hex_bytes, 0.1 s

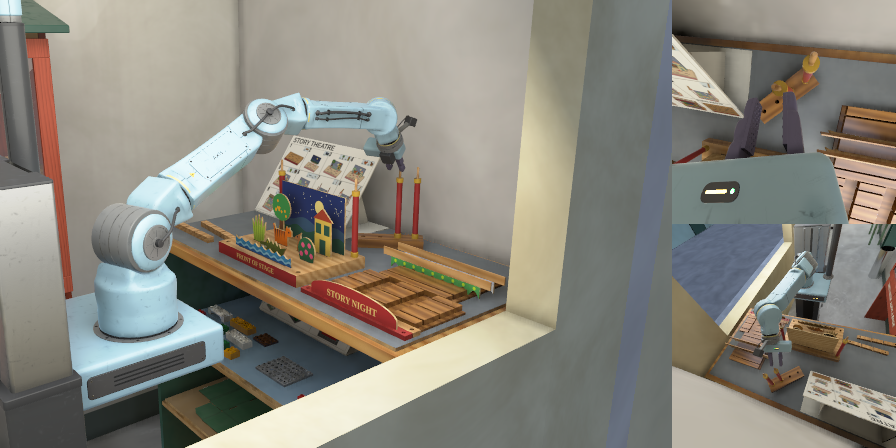R 176 364 1803, 34 76 55, 85 0 -52, 26. Camera 603, 0 28 96, 100 -1 0

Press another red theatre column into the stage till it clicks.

7FE7ED857800800800A38
